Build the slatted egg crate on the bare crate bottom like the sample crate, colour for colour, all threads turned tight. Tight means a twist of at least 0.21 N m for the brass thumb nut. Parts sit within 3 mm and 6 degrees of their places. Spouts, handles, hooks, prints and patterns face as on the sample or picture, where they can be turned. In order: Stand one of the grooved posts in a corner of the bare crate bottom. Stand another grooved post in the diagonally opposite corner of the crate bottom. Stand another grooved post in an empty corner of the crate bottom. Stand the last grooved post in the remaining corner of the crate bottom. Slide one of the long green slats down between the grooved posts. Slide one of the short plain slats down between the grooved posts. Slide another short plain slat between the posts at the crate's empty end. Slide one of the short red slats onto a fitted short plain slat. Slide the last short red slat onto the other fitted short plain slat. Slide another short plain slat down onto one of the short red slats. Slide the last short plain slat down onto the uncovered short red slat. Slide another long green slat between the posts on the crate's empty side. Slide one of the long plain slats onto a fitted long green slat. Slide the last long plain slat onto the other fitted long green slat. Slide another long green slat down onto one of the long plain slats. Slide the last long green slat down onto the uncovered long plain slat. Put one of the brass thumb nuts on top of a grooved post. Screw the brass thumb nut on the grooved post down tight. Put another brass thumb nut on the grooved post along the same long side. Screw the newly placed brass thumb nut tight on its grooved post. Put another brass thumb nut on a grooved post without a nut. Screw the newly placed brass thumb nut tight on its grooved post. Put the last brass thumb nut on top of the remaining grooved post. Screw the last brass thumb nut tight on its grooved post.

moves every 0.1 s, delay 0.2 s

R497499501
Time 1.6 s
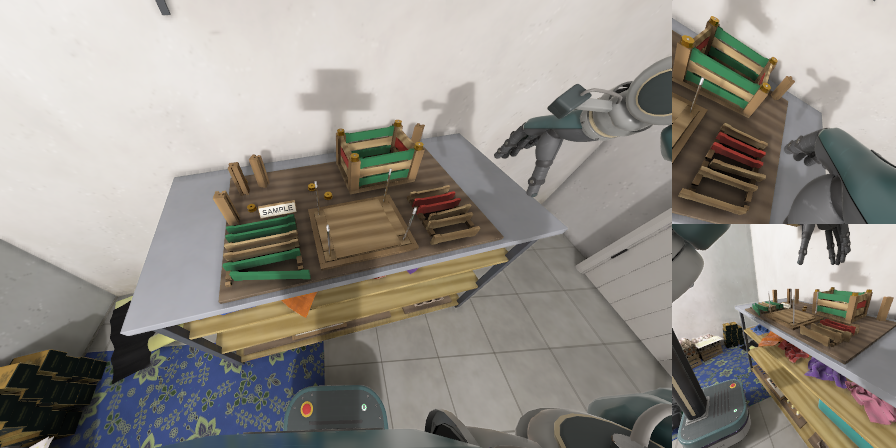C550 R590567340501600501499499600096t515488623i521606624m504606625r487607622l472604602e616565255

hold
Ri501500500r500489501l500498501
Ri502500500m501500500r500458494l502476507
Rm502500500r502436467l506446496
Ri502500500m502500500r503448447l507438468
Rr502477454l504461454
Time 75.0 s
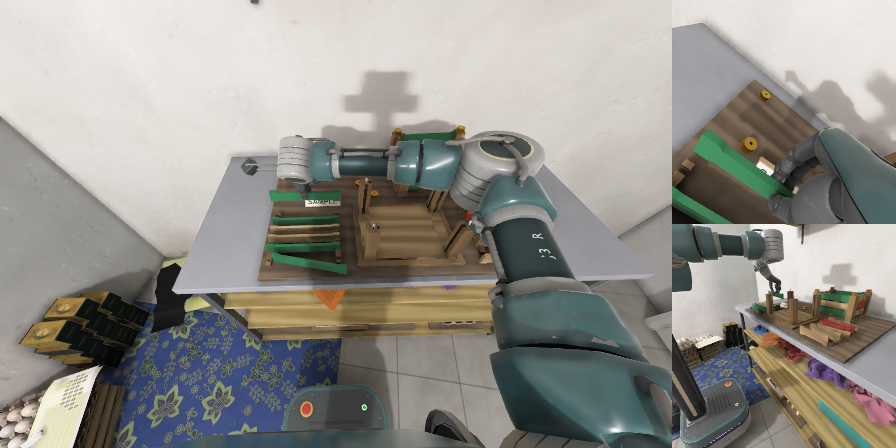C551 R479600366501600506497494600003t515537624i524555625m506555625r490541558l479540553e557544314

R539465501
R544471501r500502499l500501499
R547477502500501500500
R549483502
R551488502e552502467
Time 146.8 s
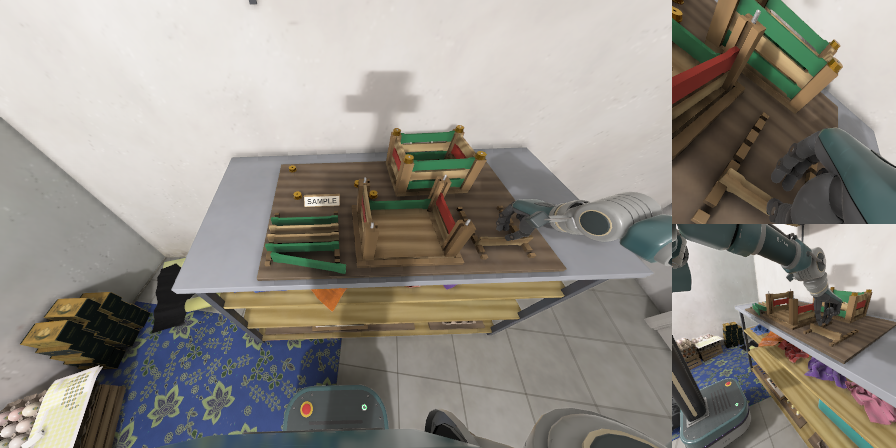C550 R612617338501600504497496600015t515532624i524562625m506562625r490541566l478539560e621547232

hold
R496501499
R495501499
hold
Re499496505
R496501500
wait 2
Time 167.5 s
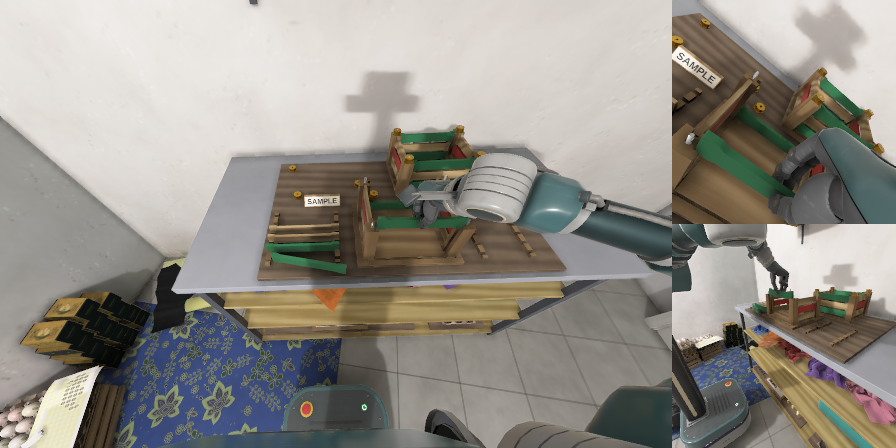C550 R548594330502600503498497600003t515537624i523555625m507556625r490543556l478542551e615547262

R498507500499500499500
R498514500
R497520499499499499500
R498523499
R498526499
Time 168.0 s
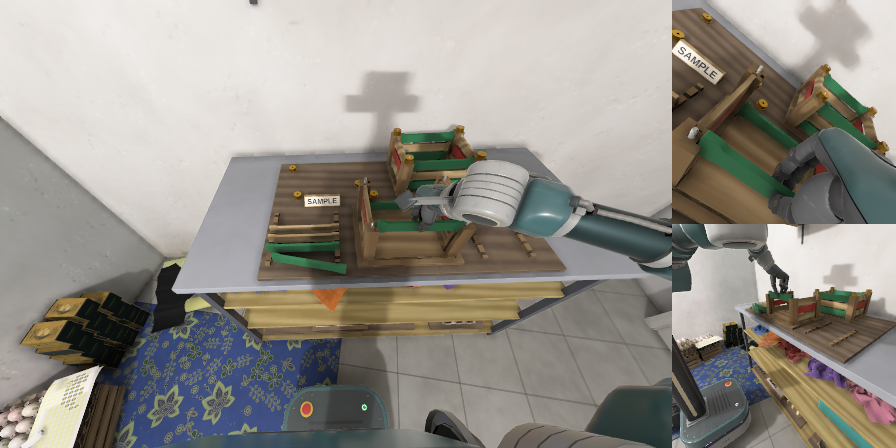C550 R548599330502600502498498600003t515537624i523555625m507555625r490543556l478542551e615548262

R498529499
R498529499
R498528499e505504485
R497524499
R497520499
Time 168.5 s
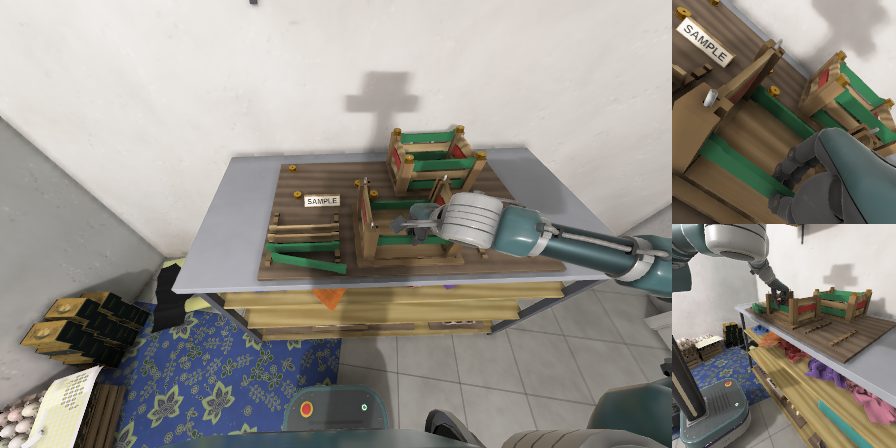C550 R548614330503600502497498600003t515537624i523555625m507555625r490543556l478542551e615552263

R498515499
R499510499
R498506499
hold
hold
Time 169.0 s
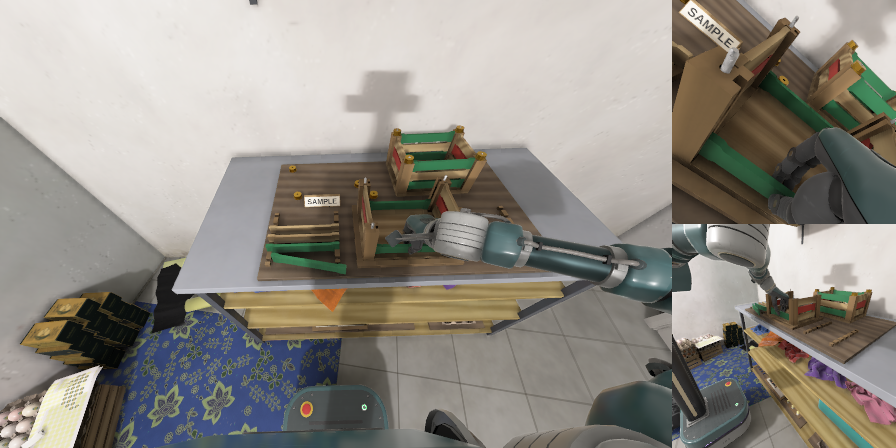C550 R548620330503600502497498600003t515537624i523555625m507555625r490543556l478542551e614554264

Rt502511496i499495498m499495497
Rt501504499i500498499m500498499
Rt500499500i500501500m500501500
Rt500499500i500501500m500501500
Rt500498500i500502500m500502500
Rt500498500i500502500m500502500
Rt500495500i500505500m500505500r500499501l500499501
Rt500497500i500504500r500499502l500499504
Rr500498506l500499503
Rr500499504l501498504
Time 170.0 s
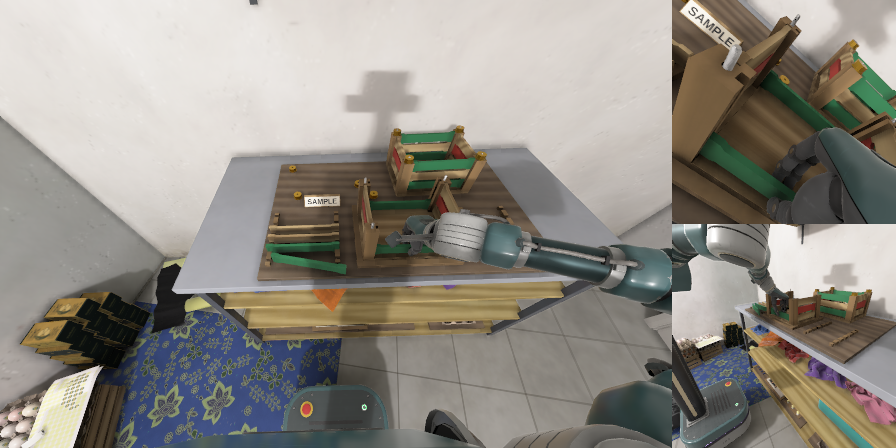C550 R548621329503600502497498600014t515532625i524561625m507561625r490542557l478541552e614554264

Rl501498503
Rr500498503l501499503
R498499499r500498503
R498493499r500499503l501500502
R498486499
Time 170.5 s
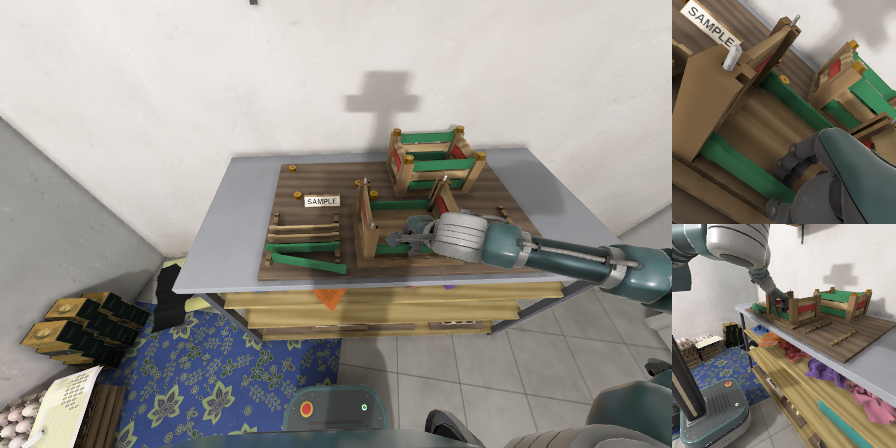C550 R548620329503600502497498600015t515531625i524562625m507562625r490539563l478539558e614554264

R497475500r500501501l500500502
R494466501r500501501
R487459503r500501501
R480456504r500501501
R471458507500499500500e495483509
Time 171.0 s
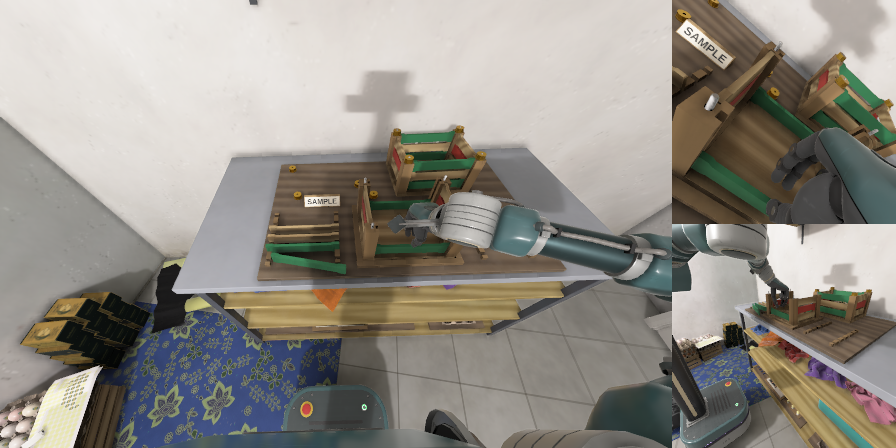C550 R546605330503600502498498600016t515531625i524562625m507562625r490540565l478539560e614550265

R463463509
R457470511
R453477513500500500500
R450484513
R449490513501500501500e475493525
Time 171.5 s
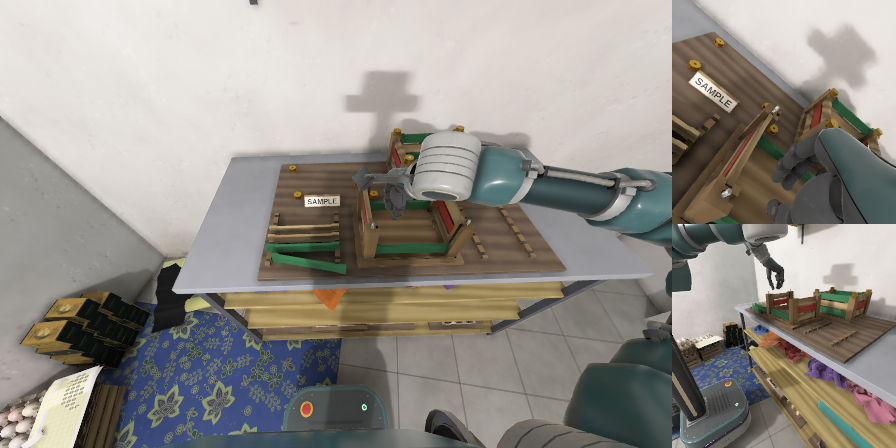C550 R527586336502600503497497600016t515531625i524562625m507562625r490540566l478539560e601541285

R448497514e474495523
R448503514e475499521
R449511513
R451516513
R454523513501500501500
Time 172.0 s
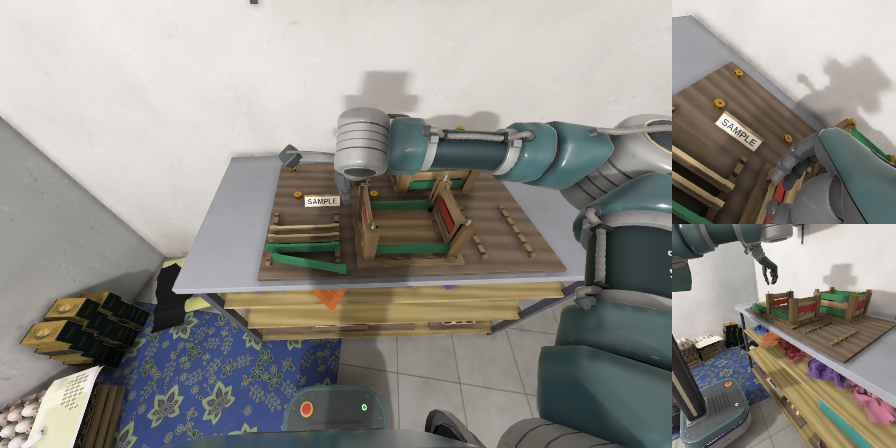C550 R500586343502600503497497600016t515531625i524562625m507562625r490540566l478539560e578537305

R458530511
R464537509e486519507
R469541507501500501500
R478542505
R487540503501500500500
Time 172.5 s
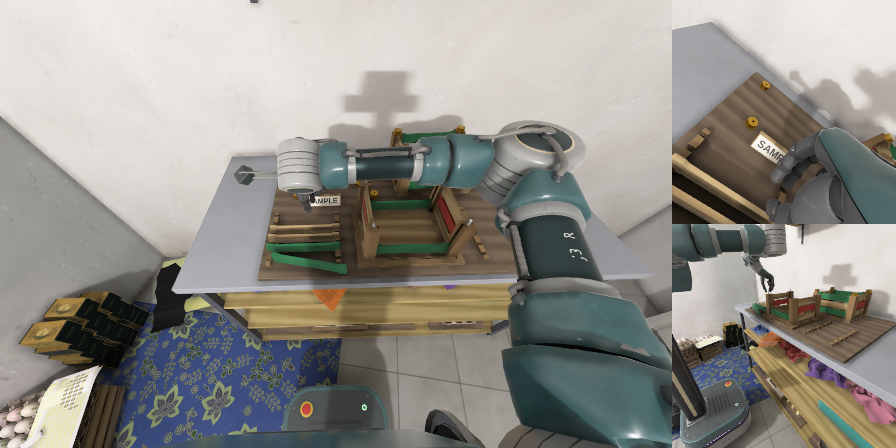C550 R479601349501600504497496600015t515532625i524562625m507562625r490540566l478539560e558546313

R494532501
R496523500e515510496
R498512500
R499504499501500500500
R498501499
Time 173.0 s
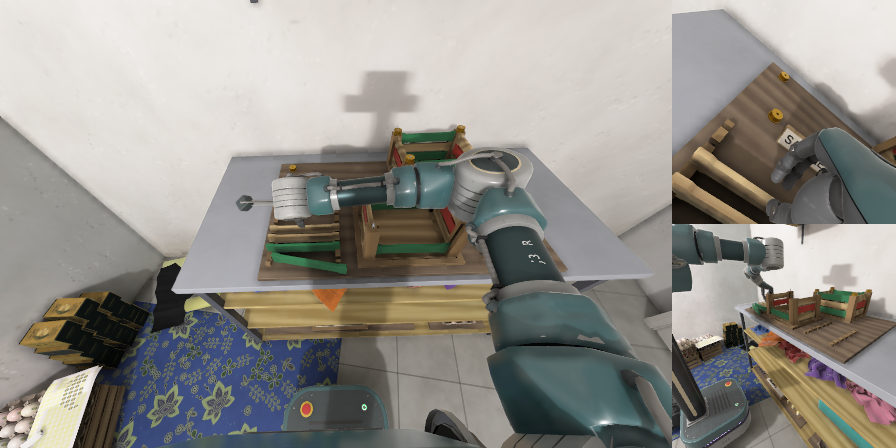C550 R475617350501600505497495600016t515532625i524562625m507562625r490540566l478539560e554555314

hold
R499502500
R500506500
R500511500
R499514500
R499515500
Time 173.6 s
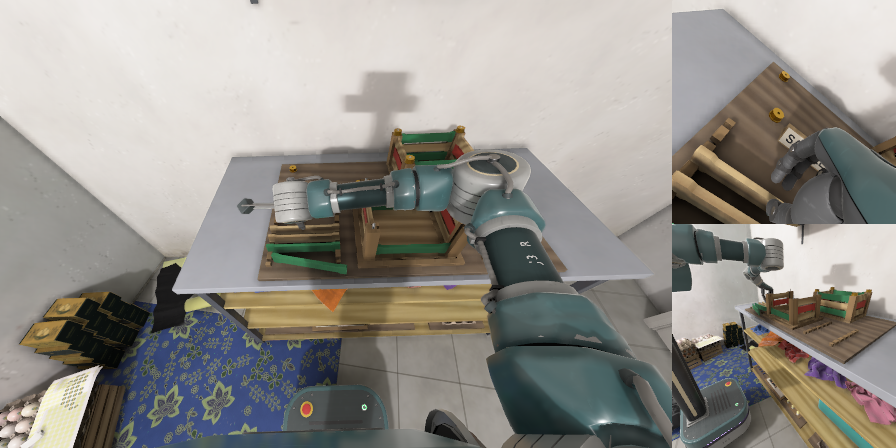C550 R476618350501600506497494600016t515532625i524562625m507562625r490540566l478539560e554557314

R499514499
R499511499
hold
R499502500
hold
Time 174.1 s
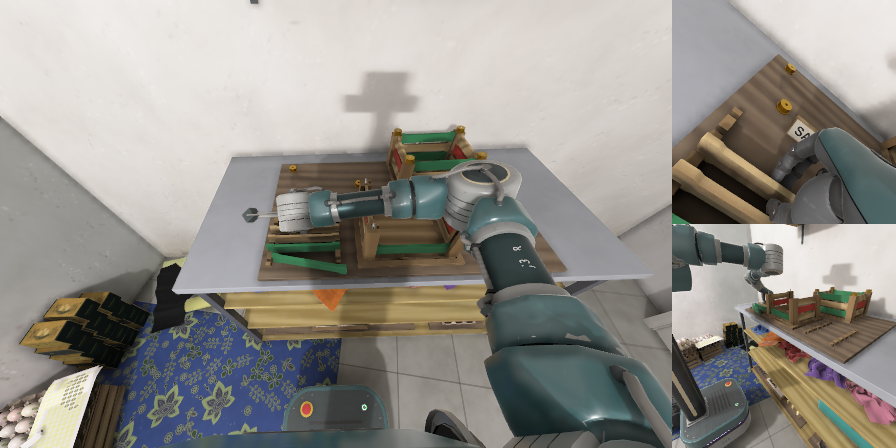C550 R476625350501600506497494600015t515532625i524562625m507562625r490540566l478539560e554560314

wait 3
R500502500
hold
Rt500499499
hold
hold
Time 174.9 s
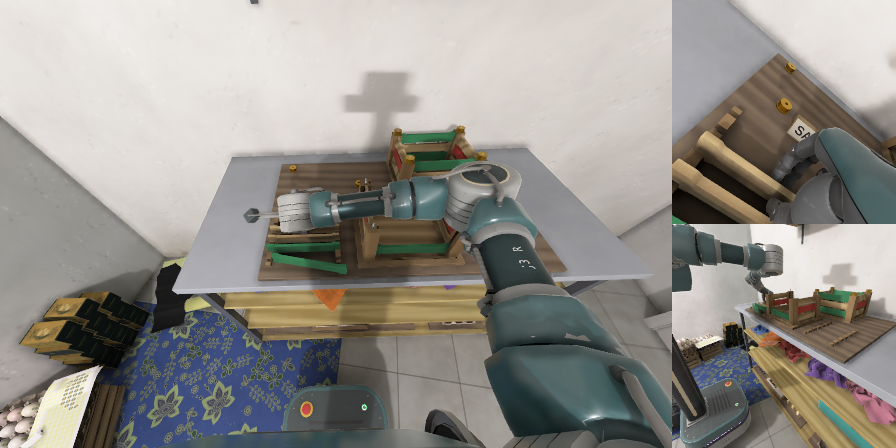C550 R476625350501600506497494600015t515532625i524562625m507562625r490540566l478539560e554560314

Rt499499500
hold
Rt499500501i500497500m500497500
R499501499t500502501i500495500m500495500
Rt500503501m500495500
Rt500505500i500495500m500495500
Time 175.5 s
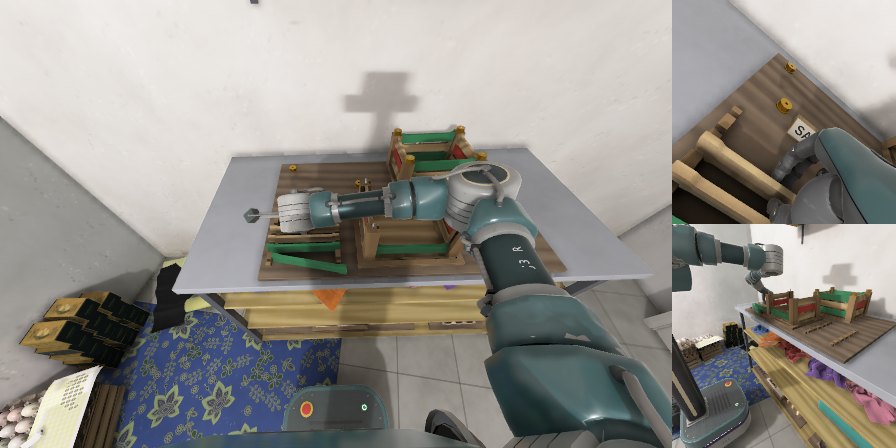C550 R476625350501600505497495600014t515532624i524561625m507561625r490540566l478539560e554560314

Rt500505500i500495500m500495500
Rt500506500i500495500m500495500
Rt500503499i500499499m500498499
R498501499t501509496i499497498m499497497r500500499l501500498
Rt502515494i498495497m499495496r500500497
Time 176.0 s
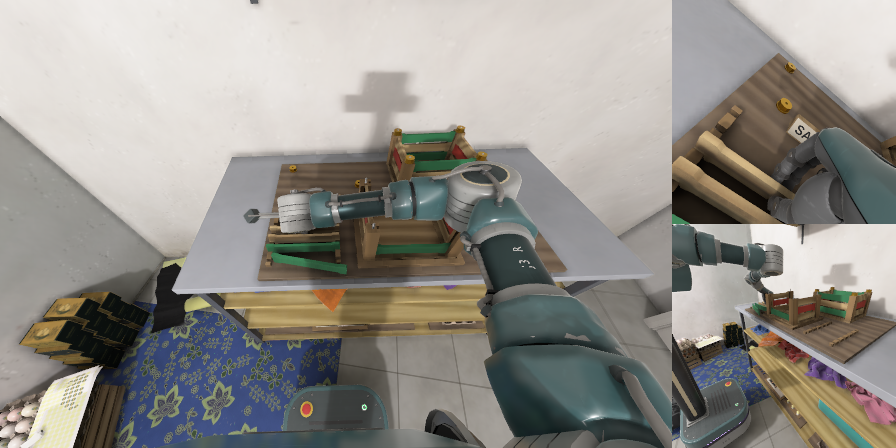C550 R476625350501600506497494600005t515535625i524555626m507555626r490540566l478539560e554560314

R499500499t502515495i498493498m499494497l501501497
R499497500r500500497
R499492500m499493497r500500497l501500497e517491497
R499486500i499493497l501500498
R499475500m500493497r500500497l500500498
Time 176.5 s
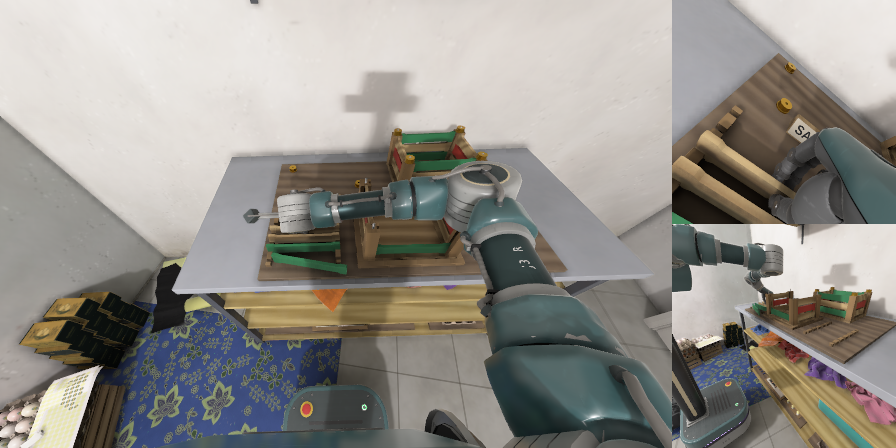C550 R476624350500600506497495600003t515537624i524555626m506555625r490540562l479540557e554559314

R502465500l500500498
R507456502e529474494
R514453504r500501497l500501498
R521453505
R529457507e545477483
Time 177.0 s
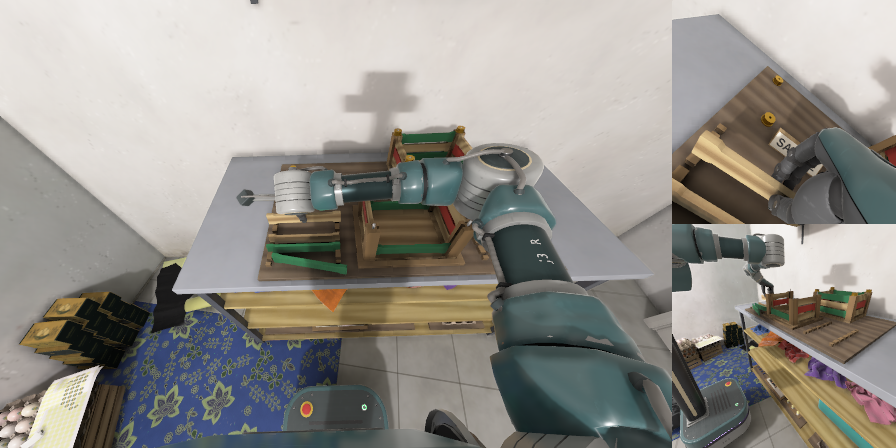C550 R479606351501600506497494600003t515537624i524555625m507555625r490540559l479539554e559548313

R535463510r500501499l500501499e549480479
R540468511e552486475
R544474512501501500500e555493471
R546479512r499501499l500501499e553498469
R547484513e551501467
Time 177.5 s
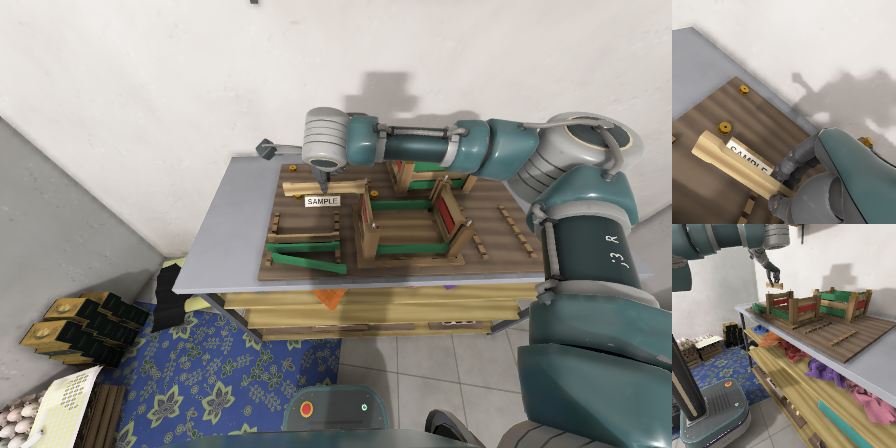C550 R497585356501600506497494600003t515537624i524555625m507555625r490542557l478541552e576538305

R549488513e548502465
R550492513
R550497513
R550502514
R549507513
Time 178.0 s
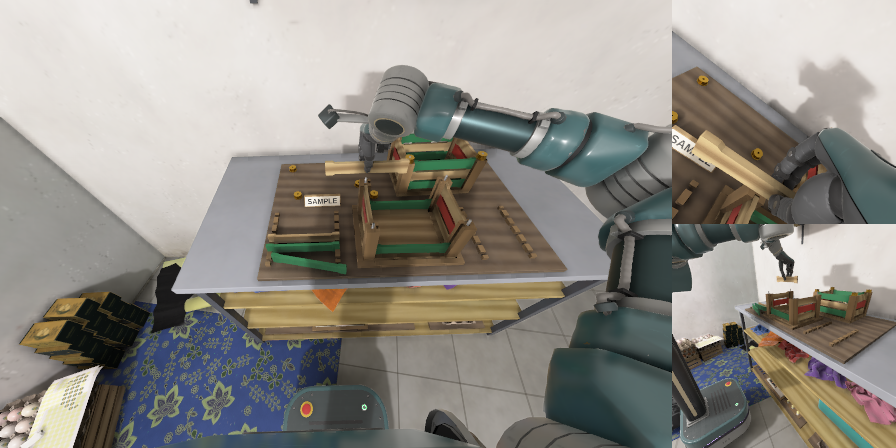C550 R524578364501600506498494600003t515537624i524555625m507555625r490543556l478542551e594538293

R542514511501500500500e529511468
R532520508
R517522504
R504520501
R498512499
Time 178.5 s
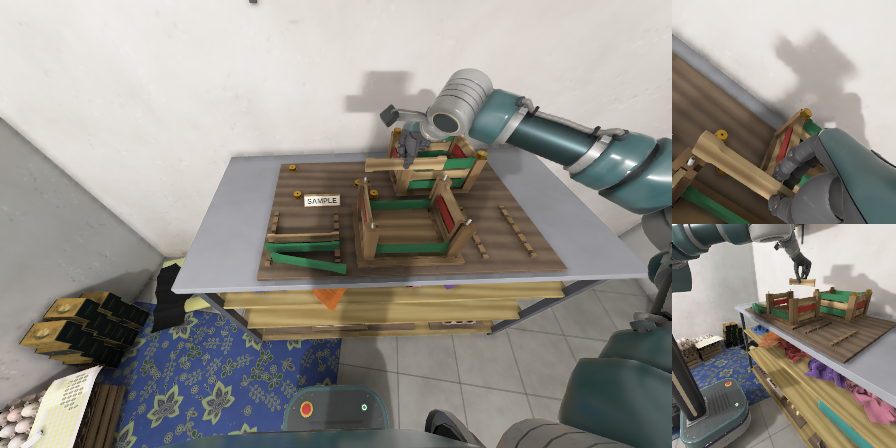C550 R547584370501600507498493600003t515537624i524555625m507555625r490543556l478542551e603542283

hold
hold
R498501499
hold
hold
hold
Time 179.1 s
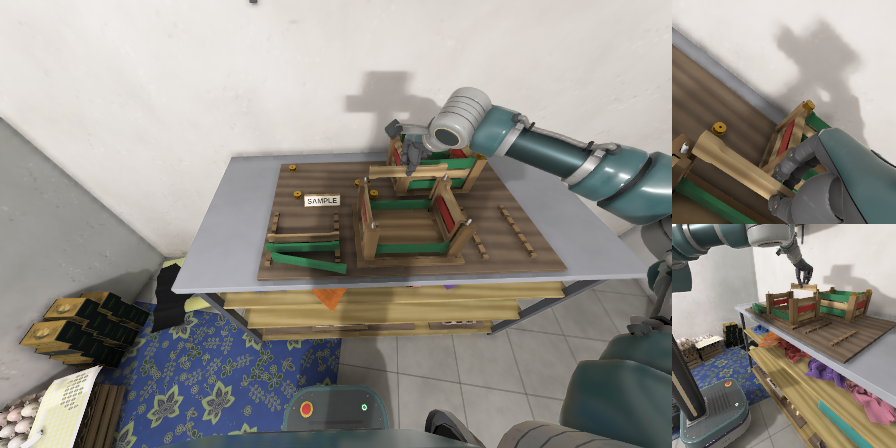C550 R547589370501600507498493600003t515537624i524555625m507555625r490543556l478542551e603544283

hold
R497503498499501501500
R497506498
R498507498
R499506498
R499506499
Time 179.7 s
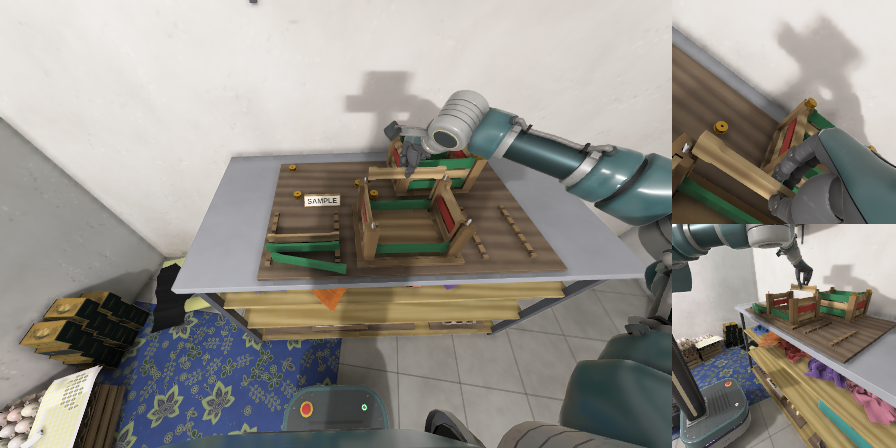C550 R547590369500600506499494600003t515537624i524555625m507555625r490543556l478542551e603544283

R500506499
R499506499
R498505499500500499500
R497503499
hold
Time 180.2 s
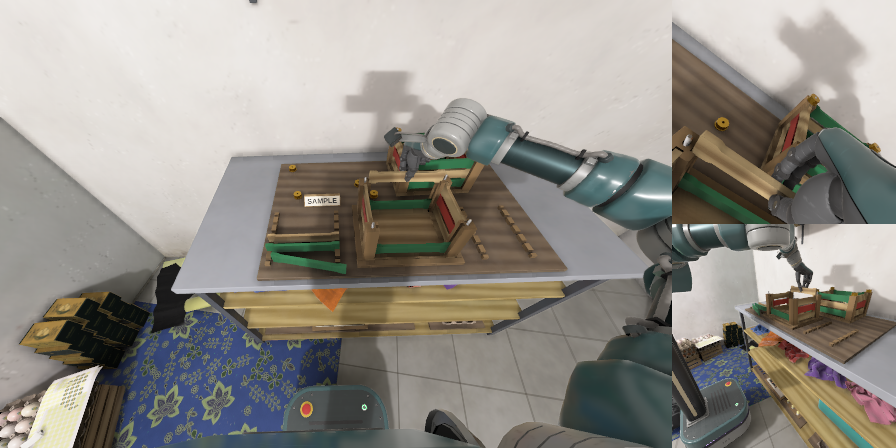C550 R547593369500600506499494600003t515537624i524555625m507555625r490543556l478542551e603545283

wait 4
R499500499
hold
hold
hold
R498507498
R498516498499500499500
